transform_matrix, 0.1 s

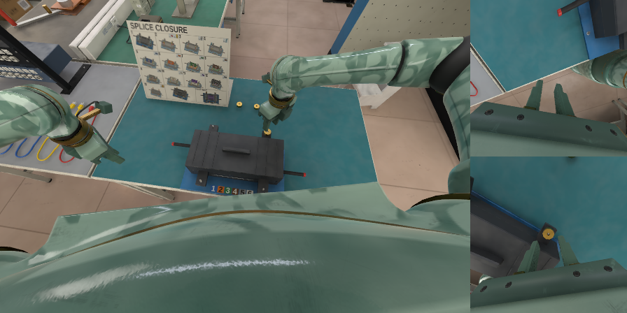R 426 -170 139, 1 0 -100, 52 -85 0, 38. L 331 329 184, 1 -1 -100, -77 -64 0, 24. Base. Camera 104 -6 615, 40 -4 -92, -10 -99 0
right matrix: 0.854 0.519 0.010 0.426 0.519 -0.854 0.003 -0.170 0.010 0.002 -1.000 0.139; gripper: 0.038
left matrix: 0.644 -0.765 0.006 0.331 -0.765 -0.644 -0.008 0.329 0.011 0.001 -1.000 0.184; gripper: 0.024
base: 0.000 0.000 0.000

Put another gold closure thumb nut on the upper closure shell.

right matrix: 0.854 0.520 0.007 0.426 0.520 -0.854 0.003 -0.170 0.007 0.001 -1.000 0.164; gripper: 0.050
left matrix: 0.644 -0.765 0.007 0.331 -0.765 -0.644 -0.008 0.330 0.011 0.000 -1.000 0.183
